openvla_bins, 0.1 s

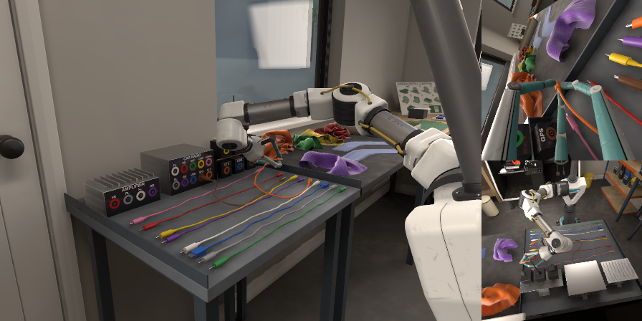R 136 5 1211, 59 28 76, -30 95 -11, 7, tips 0 -20 199, 4 1 199, -5 2 199. Base. Camera 357, 0 -97 -26

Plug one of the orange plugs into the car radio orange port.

128 127 128 129 127 128 10 128 129 127 127 128 127 129 127 127 128 128 128
